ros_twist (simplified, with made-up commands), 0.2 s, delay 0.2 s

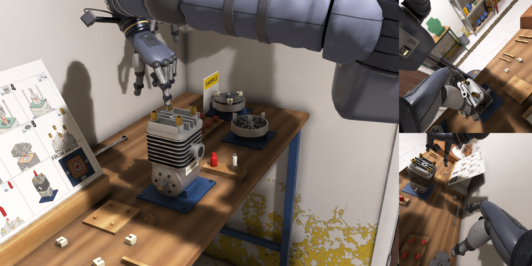R 600 -327 1092, 0 0 -100, 48 88 0, 96, tips 15 -12 123, 24 104 125, 7 106 125, -10 40 66, -21 39 59. L 508 -5 1051, 0 0 -100, 87 -49 0, 61, tips 15 7 124, 15 -94 125, 6 -44 75, -10 -40 66, -22 -40 59. Base. Camera 176 841 1380, 24 -88 -42, -97 -25 -1

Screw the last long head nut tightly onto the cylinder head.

right_twist: {linear: {x: 0.000, y: 0.000, z: 0.000}, angular: {x: 0.00, y: 0.00, z: 0.00}}
right_gripper: {position: 0.096}
right_thumb: {thumb_x: 0.000, thumb_y: 0.000, thumb_z: 0.000}
right_index: {index_x: 0.000, index_y: 0.000, index_z: 0.000}
right_middle: {middle_x: 0.000, middle_y: 0.000, middle_z: 0.000}
right_ring: {ring_x: 0.000, ring_y: 0.000, ring_z: 0.000}
right_little: {little_x: 0.000, little_y: 0.000, little_z: 0.000}
left_twist: {linear: {x: 0.004, y: 0.002, z: 0.004}, angular: {x: 0.01, y: 0.00, z: 1.52}}
left_gripper: {position: 0.039}
left_thumb: {thumb_x: 0.001, thumb_y: -0.007, thumb_z: -0.010}
left_index: {index_x: 0.005, index_y: 0.037, index_z: -0.014}
left_middle: {middle_x: 0.000, middle_y: 0.000, middle_z: 0.000}
left_ring: {ring_x: 0.000, ring_y: 0.000, ring_z: 0.000}
left_little: {little_x: 0.000, little_y: 0.000, little_z: 0.000}
cmd_vel: {linear: {x: 0.000, y: 0.000}, angular: {z: 0.00}}
